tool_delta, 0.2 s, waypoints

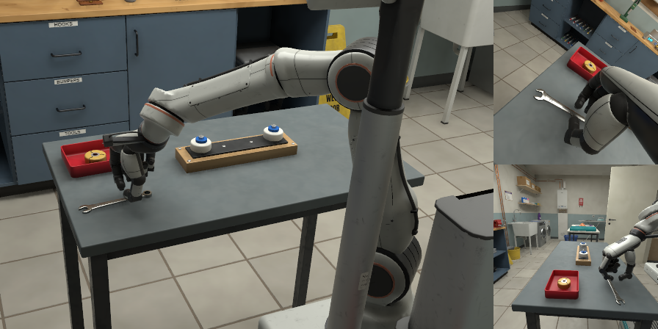R -232 763 1205, -7 100 -4, -51 0 86, 7, tips 24 46 155, 25 88 156, 9 61 105, -14 57 94, -31 56 85. Camera 791, 3 49 87, 100 -6 0

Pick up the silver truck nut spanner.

R500500501500500500499t500499499i500499500m500500500r500500500l500500500
